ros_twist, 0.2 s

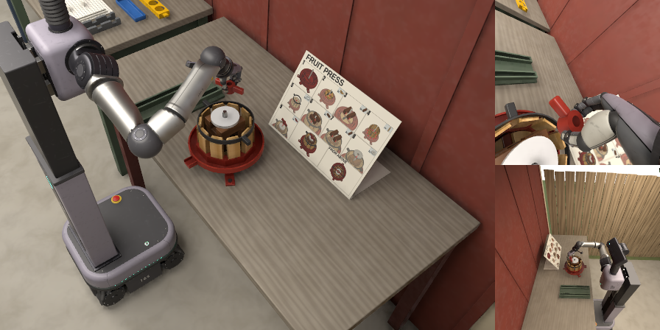R 419 -313 252, 1 0 -100, 92 40 1, 27, tips 13 20 104, 21 60 105, 5 58 105, -8 36 47. Base. Camera -226 -1277 1245, 38 52 -77, 80 -59 0

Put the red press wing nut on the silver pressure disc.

twist: {linear: {x: -0.130, y: -0.105, z: -0.016}, angular: {x: 0.03, y: 0.01, z: 0.26}}
gripper: {position: 0.012}
thumb: {thumb_x: 0.000, thumb_y: 0.000, thumb_z: 0.000}
index: {index_x: 0.000, index_y: 0.000, index_z: 0.000}
middle: {middle_x: 0.000, middle_y: 0.000, middle_z: 0.000}
ring: {ring_x: 0.000, ring_y: 0.000, ring_z: 0.000}
cmd_vel: {linear: {x: 0.000, y: 0.000}, angular: {z: 0.00}}
